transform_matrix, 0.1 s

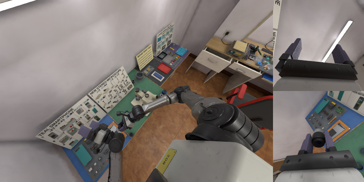R 330 -22 278, 19 82 -53, 83 -43 -36, 36. L 425 89 458, 94 31 16, -25 28 93, 94. Base. Camera 203 -47 971, 31 -34 -89, -74 -68 0
right matrix: 0.521 0.831 0.193 0.330 0.376 -0.426 0.823 -0.022 0.767 -0.356 -0.534 0.278; gripper: 0.036
left matrix: -0.243 -0.246 0.938 0.425 0.910 0.277 0.308 0.089 -0.336 0.929 0.157 0.458; gripper: 0.094
base: 0.000 0.000 0.000

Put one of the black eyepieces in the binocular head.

right matrix: 0.611 0.699 0.371 0.310 0.045 -0.499 0.865 -0.059 0.790 -0.513 -0.337 0.325; gripper: 0.022
left matrix: -0.244 -0.246 0.938 0.425 0.910 0.277 0.309 0.089 -0.336 0.929 0.156 0.458
